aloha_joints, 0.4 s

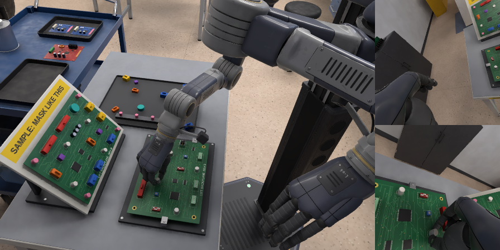R joints -14 21 -24 80 4 -62 7, 492 60 43, 0 0 -100, 85 53 0, 2, tips 15 34 124, 16 59 125, 6 44 73, -10 41 64, -21 39 58. L joints -10 104 84 127 -72 -102 -114, 328 382 307, 0 0 -100, -100 0 0, 96, tips 15 12 123, 21 -106 124, 4 -106 125, -13 -107 122, -28 -104 102. Torso joints 709. Base. Camera 596 540 751, -26 -66 -70, -94 33 4
[-0.182, 1.821, 1.469, 2.212, -1.248, -1.784, -1.990, 1.00, 0.015, 0.012, 0.123, 0.021, -0.106, 0.124, 0.004, -0.106, 0.125, -0.013, -0.107, 0.122, -0.028, -0.104, 0.102, -0.241, 0.374, -0.424, 1.390, 0.078, -1.087, 0.115, 0.02, 0.015, 0.034, 0.124, 0.016, 0.059, 0.125, 0.006, 0.044, 0.073, -0.010, 0.041, 0.064, -0.021, 0.039, 0.058, 0.709, 0.000, 0.000, 0.000]

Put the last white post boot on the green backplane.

[-0.182, 1.821, 1.469, 2.212, -1.248, -1.784, -1.990, 1.00, 0.015, 0.012, 0.123, 0.021, -0.106, 0.124, 0.004, -0.106, 0.125, -0.013, -0.107, 0.122, -0.028, -0.104, 0.102, -0.241, 0.372, -0.424, 1.385, 0.077, -1.080, 0.116, 0.05, 0.015, 0.032, 0.125, 0.016, 0.061, 0.126, 0.006, 0.044, 0.073, -0.010, 0.041, 0.064, -0.021, 0.039, 0.058, 0.709, 0.000, 0.000, 0.000]
